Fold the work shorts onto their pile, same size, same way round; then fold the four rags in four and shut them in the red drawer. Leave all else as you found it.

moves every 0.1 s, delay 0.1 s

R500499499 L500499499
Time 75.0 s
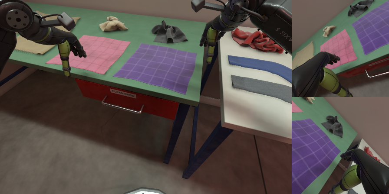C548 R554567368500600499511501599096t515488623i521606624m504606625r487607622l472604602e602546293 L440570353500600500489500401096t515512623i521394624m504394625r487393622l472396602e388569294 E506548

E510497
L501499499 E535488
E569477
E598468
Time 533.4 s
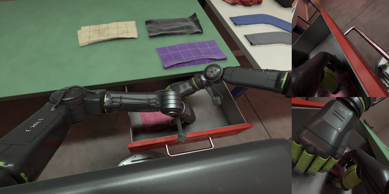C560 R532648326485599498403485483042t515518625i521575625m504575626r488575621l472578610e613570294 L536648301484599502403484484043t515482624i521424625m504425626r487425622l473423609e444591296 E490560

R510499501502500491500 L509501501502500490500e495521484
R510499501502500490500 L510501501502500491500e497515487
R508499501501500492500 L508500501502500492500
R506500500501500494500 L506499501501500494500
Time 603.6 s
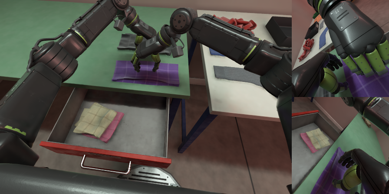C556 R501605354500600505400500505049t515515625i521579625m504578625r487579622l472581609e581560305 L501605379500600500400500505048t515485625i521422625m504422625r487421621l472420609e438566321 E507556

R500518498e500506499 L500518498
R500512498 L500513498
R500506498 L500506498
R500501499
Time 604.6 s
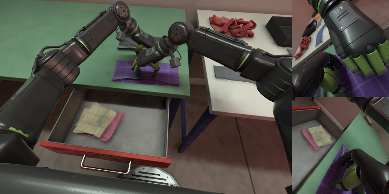C556 R501612353500600505400500505049t515515625i521579625m504578625r487579622l472581609e581562304 L501612379500600500400500505048t515485625i521422625m504422625r487421621l472420609e438569320 E507556

R500505496 L499505496
R500505496 L499505497
R500504497 L500503497
R500502498 L500502497
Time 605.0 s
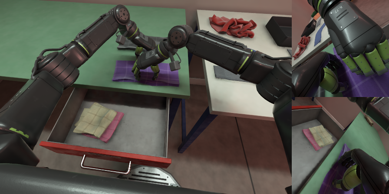C556 R501614352500600505400500505049t515515625i521579625m504578625r487579622l472581609e582564304 L501614378500600500400500505048t515485625i521422625m504422625r487421621l472420609e437571320 E507556

R500501498
hold
R500499499
hold
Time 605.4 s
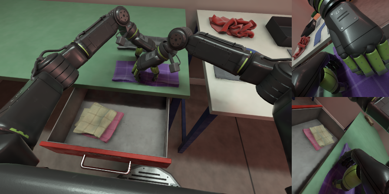C556 R501615352500600505400500505048t515515624i521579625m504578625r487579622l472581609e582564304 L501615378500600500400500505048t515485625i521422625m505422625r487421621l472420609e437572320 E507556

Lm501499500
hold
R500500499t501501499
Lt500500499
R500500499
R500500499t500499500
Li500499500
Rt500499501 Lt500500501m499500501
Ri499499501
Rt500505501i499495501m500495500r500495500l500495500 Lt500495500i500505500m499504500r500505500l500505500
Rt500505500i500495500 Lt500495500m500505500
Rt500505500i500493500m500495500r500495500l500495500 Lt500495500m500505500r500505500l500505500
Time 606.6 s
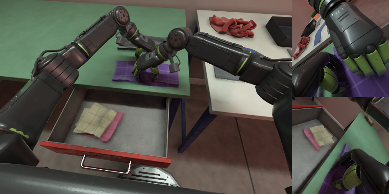C556 R501615352500600505400500505046t515516625i521577626m504577625r487578622l472580609e582564304 L501615378500600500400500505047t515484624i521422625m504422625r487422621l472421609e437572320 E507556

Rt500505500i500493500m500494500r500495500l500495500 Lt500496500i500505500m500505500r500505500l500505500
Rt500505500i500494500r500495500l500495500 Lt500496500i500505500m500505500r500505500l500505500
Rt500505500i500493500m500494500r500495500l500495500 Lt500496500i500505500m500505500r500505500l500505500
Rt500506500i500492500m500494500r500495500l500495500 Lt500496500i500505500m500505500r500505500l500505500
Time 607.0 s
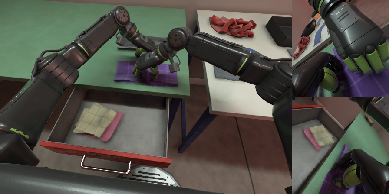C556 R501615352500600505400500505033t515522625i521570626m504569626r487570622l472572609e582564304 L501615378500600500400500505034t515478624i521429625m504430625r487430621l472428609e437572320 E507556

Rt500506500i500492500m500494500r500495500l500495500 Lt500496500i500505500m500505500r500505500l500505500
Rt500506500i500492499m500494500r500495500l500495500 Lt500495500i500505500m500505500r500505500l500505500
Rt500506500i500491499m500494500r500495500l500495500 Lt500495500i500505500m500505500r500505500l500505500
Rt500506499i500492499m500494499r500495500l501495500 Lt500495500i500505500m500505500r500505500l500505500
